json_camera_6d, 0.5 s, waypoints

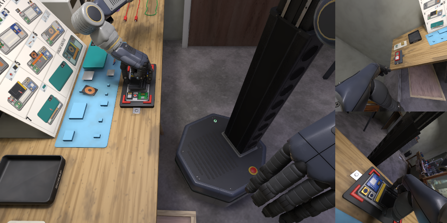R -98 -104 747, 1 74 67, 100 0 -1, 35, tips 15 13 124, 14 80 125, 6 45 63, -10 42 56, -22 42 51. L 169 84 313, 1 59 81, 89 -37 26, 96, tips 15 12 123, 21 -106 124, 4 -106 125, -13 -107 122, -28 -104 102. Base. Camera 1420, -1 -59 -81
{"right": {"position": [-0.098, -0.104, 0.747], "rotation": [0.010, -0.670, 0.742, 1.000, 0.002, -0.012], "gripper": 0.035, "thumb": [0.015, 0.013, 0.124], "index": [0.014, 0.080, 0.125], "middle": [0.006, 0.045, 0.063], "ring": [-0.010, 0.042, 0.056], "little": [-0.022, 0.042, 0.051]}, "left": {"position": [0.169, 0.084, 0.313], "rotation": [-0.449, -0.719, 0.530, 0.893, -0.368, 0.259], "gripper": 0.096, "thumb": [0.015, 0.012, 0.123], "index": [0.021, -0.106, 0.124], "middle": [0.004, -0.106, 0.125], "ring": [-0.013, -0.107, 0.122], "little": [-0.028, -0.104, 0.102]}, "base": [0.000, 0.000, 0.000]}

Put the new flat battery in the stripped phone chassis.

{"right": {"position": [-0.098, -0.107, 0.750], "rotation": [0.009, -0.670, 0.742, 1.000, 0.002, -0.010], "gripper": 0.020, "thumb": [0.015, 0.024, 0.123], "index": [0.016, 0.069, 0.124], "middle": [0.007, 0.045, 0.063], "ring": [-0.010, 0.042, 0.056], "little": [-0.021, 0.041, 0.051]}, "left": {"position": [0.169, 0.085, 0.313], "rotation": [-0.449, -0.719, 0.531, 0.893, -0.367, 0.259], "gripper": 0.096, "thumb": [0.015, 0.012, 0.123], "index": [0.021, -0.106, 0.124], "middle": [0.004, -0.106, 0.125], "ring": [-0.013, -0.107, 0.122], "little": [-0.028, -0.104, 0.102]}, "base": [0.000, 0.000, 0.000]}
